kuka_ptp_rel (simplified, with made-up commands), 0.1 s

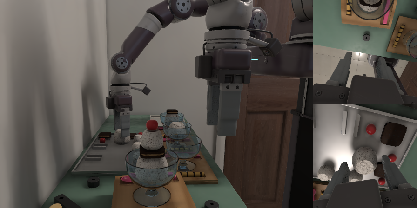R joints -19 67 22 51 0 40 -4, 539 -27 52, -1 0 -100, 39 -92 0, 68. L joints 29 8 51 102 1 19 -29, 324 332 172, 1 0 -100, 1 -100 0, 53. Torso joints 807. Base. Camera 448 701 272, -3 -98 -18, -100 3 1

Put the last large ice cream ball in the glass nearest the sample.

R: PTP_REL {A1 0.01, A2 0.29, A3 -0.02, A4 -0.19, A5 0.00, A6 -0.09, A7 -0.01}
